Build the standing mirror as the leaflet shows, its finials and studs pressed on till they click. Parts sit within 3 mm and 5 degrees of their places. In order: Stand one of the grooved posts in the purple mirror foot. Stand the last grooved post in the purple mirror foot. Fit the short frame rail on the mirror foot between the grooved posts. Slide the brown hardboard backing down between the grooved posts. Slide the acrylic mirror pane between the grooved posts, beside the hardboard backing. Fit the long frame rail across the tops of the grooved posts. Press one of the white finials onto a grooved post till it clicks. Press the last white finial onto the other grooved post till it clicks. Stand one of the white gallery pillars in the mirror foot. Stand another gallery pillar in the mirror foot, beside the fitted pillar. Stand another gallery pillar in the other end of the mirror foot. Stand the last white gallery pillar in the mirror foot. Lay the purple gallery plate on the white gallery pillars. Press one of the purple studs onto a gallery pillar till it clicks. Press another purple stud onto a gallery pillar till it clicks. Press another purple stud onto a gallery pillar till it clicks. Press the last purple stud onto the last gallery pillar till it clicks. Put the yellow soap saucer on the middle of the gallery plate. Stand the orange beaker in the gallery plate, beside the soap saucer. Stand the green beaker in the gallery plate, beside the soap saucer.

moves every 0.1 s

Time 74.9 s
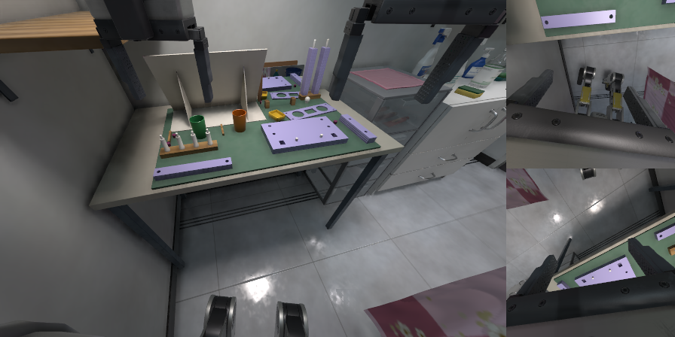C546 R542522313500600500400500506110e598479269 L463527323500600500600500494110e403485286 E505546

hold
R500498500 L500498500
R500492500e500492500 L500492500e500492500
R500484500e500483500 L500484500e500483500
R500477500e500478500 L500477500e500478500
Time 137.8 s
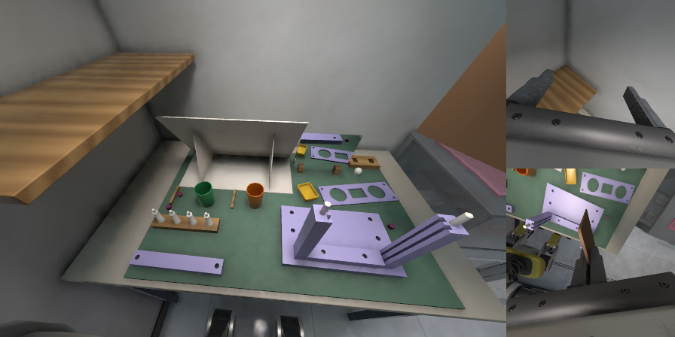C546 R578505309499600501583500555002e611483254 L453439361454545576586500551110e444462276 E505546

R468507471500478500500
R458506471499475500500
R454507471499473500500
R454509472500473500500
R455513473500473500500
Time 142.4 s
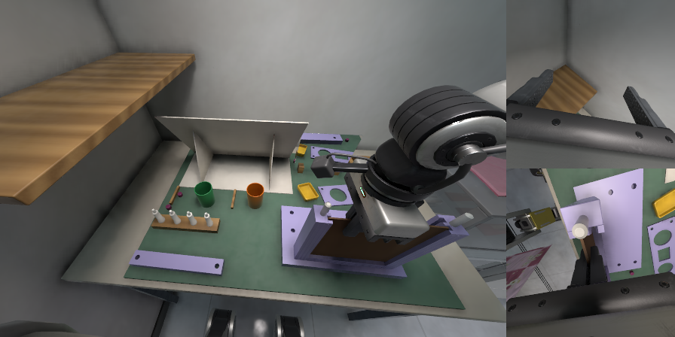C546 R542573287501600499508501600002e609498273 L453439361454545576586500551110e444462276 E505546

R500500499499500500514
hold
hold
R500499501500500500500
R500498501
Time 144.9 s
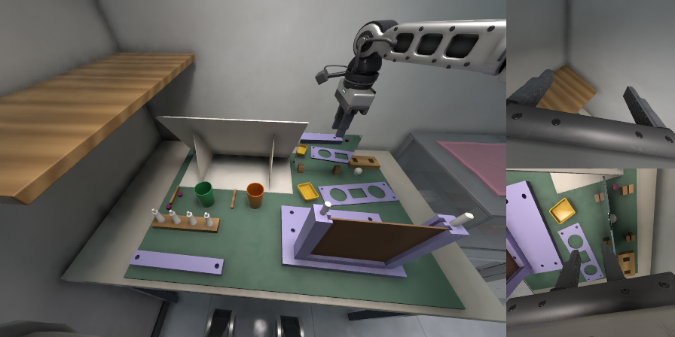C546 R559568362500600499506501600032e588507295 L453439361454545576586500551110e444462276 E505546

R506506530502499500500
R504504520
R502502511
hold
hold
hold
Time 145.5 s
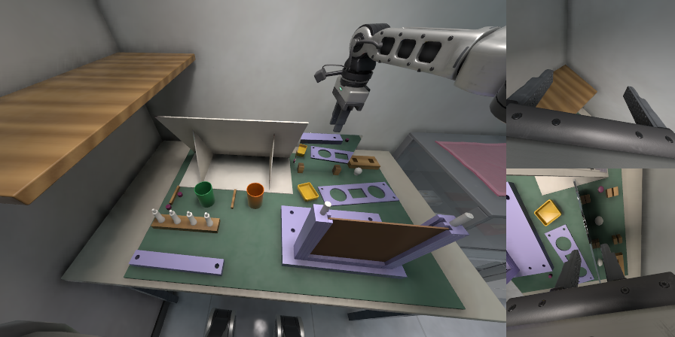C546 R561569369500600500505500600032e580511300 L453439361454545576586500551110e444462276 E505546

R501508500
R501517501
R500519501
R500514500
R500507499
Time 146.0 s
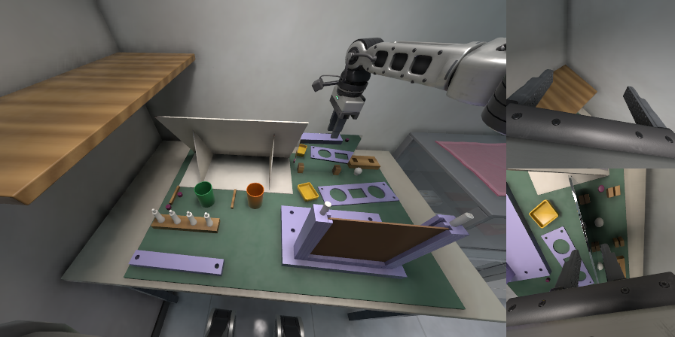C546 R561576369500600500505500600032e581514300 L453439361454545576586500551110e444462276 E505546

hold
hold
R500500500500500500468
hold
hold
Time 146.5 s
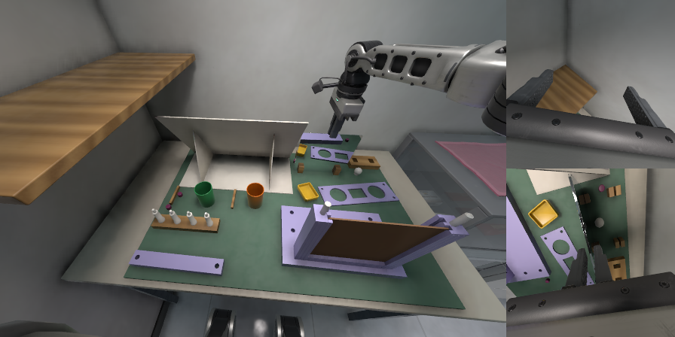C546 R561577369500600500505500600002e581515300 L453439361454545576586500551110e444462276 E505546

hold
hold
hold
R500490500
R500479500
R500472501500501500500
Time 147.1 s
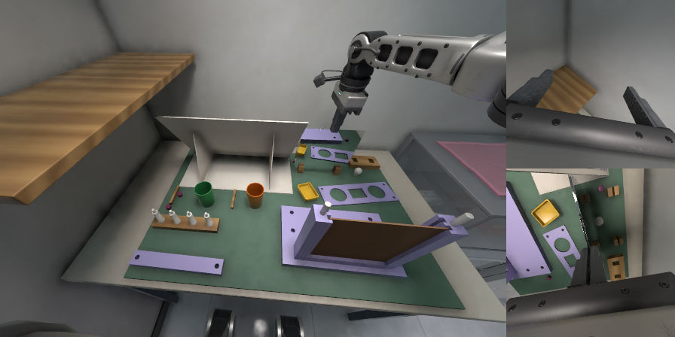C546 R561571369500600500506500600002e581513300 L453439361454545576586500551110e444462276 E505546

R500471499500503500500
R501472495500510500500
R503473490500519500500
R506473483500527500500e515478487
R508474477500531500500e520476482
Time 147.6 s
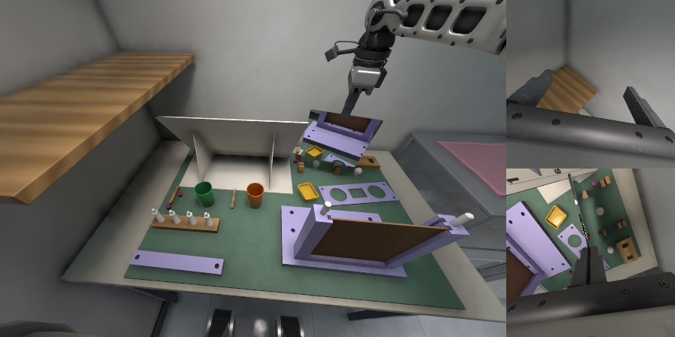C546 R563556364500600500538499593002e584504296 L453439361454545576586500551110e444462276 E505546

R509475473500532500500
R509477471499532500500
R509478470499532501500
R509479470500532500500
R509479470500532500500
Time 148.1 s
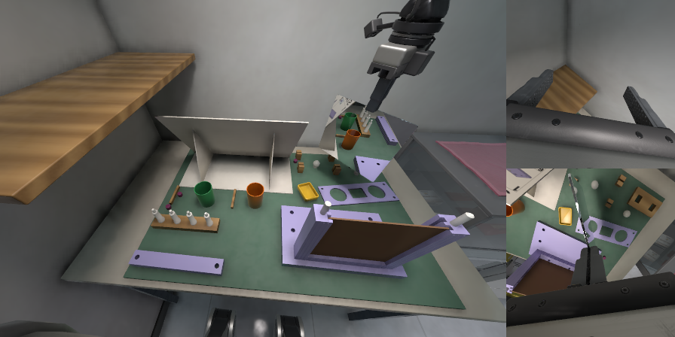C546 R568543348500600500584499554002e597494283 L453439361454545576586500551110e445462276 E505546

R508478470500532500500
R506478470500532500500e514485475
R504478470499532500500e511485475
R501478469499532500500
R499478469500532500500
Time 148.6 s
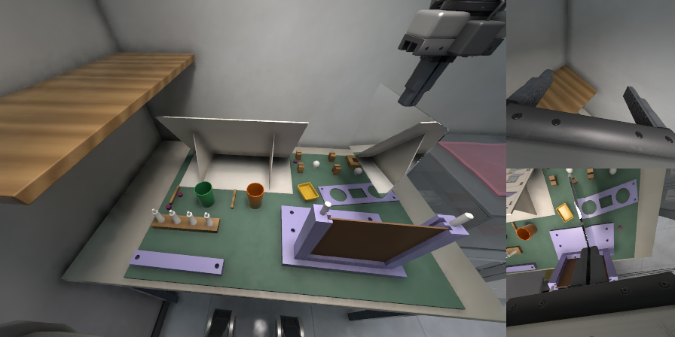C546 R571532331500600500600500496002e605487270 L453439361454545576586500551110e444462276 E505546

R497477470500532500500
R496477470500532500500
R493478471500533500500e502488478
R491478471500533501500
R488478471499532500500e502493485
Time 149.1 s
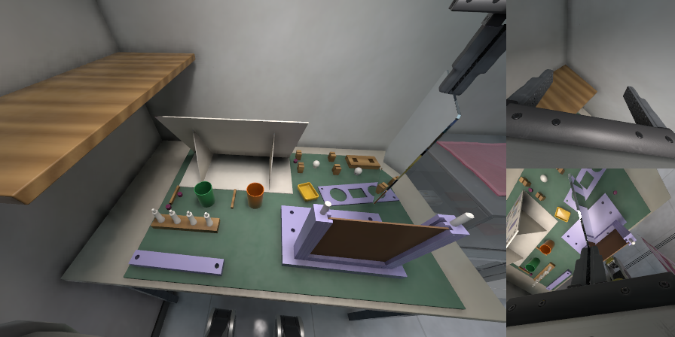C546 R568519314500600501579500439002e608481257 L453439361454545576586500551110e444462276 E505546

R487479472499532500500
R486479473500532500500e499494488
R485479472500532500500e499494489
R484480472500532500500e499494490
R484483472500532500500e498494490
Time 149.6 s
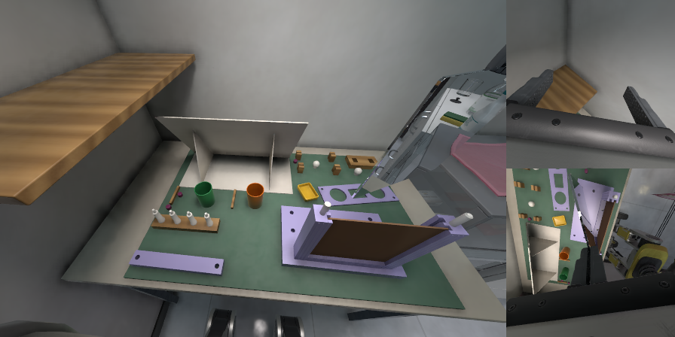C546 R560509299500600501530500405002e608478251 L453439361454545576586500551110e444462276 E505546

R485488473500530500500e498495490
R486494476500526501500e500498493
R491502484500519501500e502501496
R496507492499513500500
R498506497499507500500
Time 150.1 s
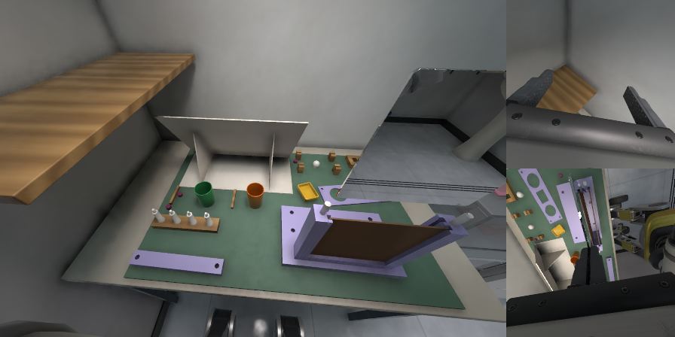C546 R555508289500600500493500400002e608477247 L453439361454545576586500551110e444462276 E505546

R499502500
hold
hold
hold
R500500502
R500505502499500500500
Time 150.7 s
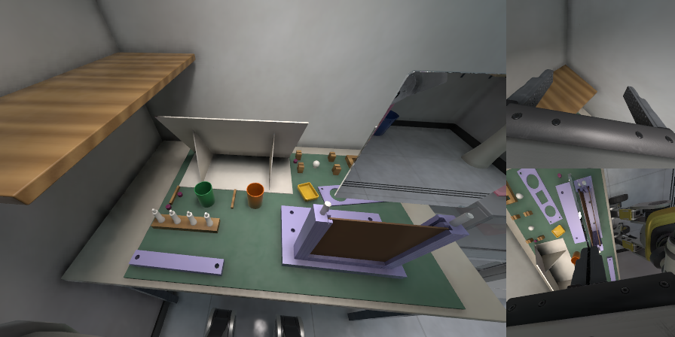C546 R555509290500600500492500400002e608477247 L453439361454545576586500551110e444462276 E505546

R500510500
R501512500
R501512500
R500511500
R500509500
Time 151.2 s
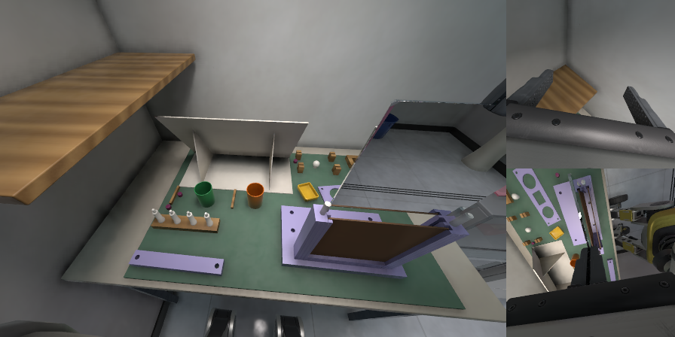C546 R555515290500600499492499400002e610479248 L453439361454545576586500551110e444462276 E505546

R500505500
R500502500
R500504500
R500508500
R500511500
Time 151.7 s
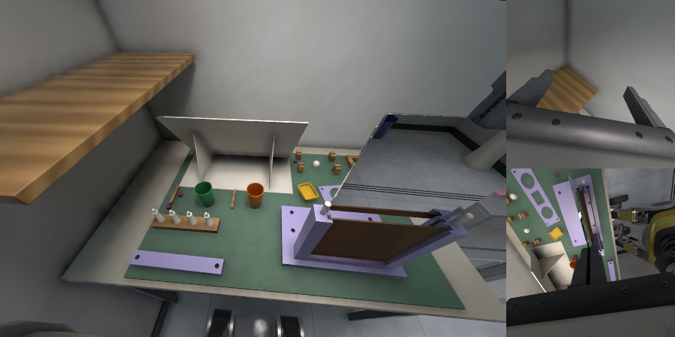C546 R555518290500600499492499400002e611480248 L453439361454545576586500551110e444462276 E505546

R500513500
R500519500
R500526500
R500530500
R500530500e508515507
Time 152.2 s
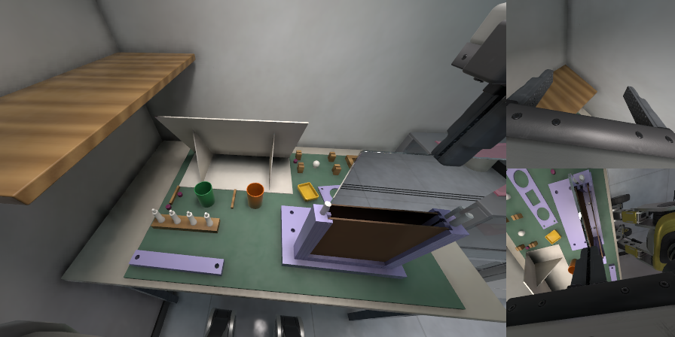C546 R555532290500600499492499400002e614484250 L453439361454545576586500551110e444462276 E505546

R500530500
R500530500
R500530500
R500530500
R500530500
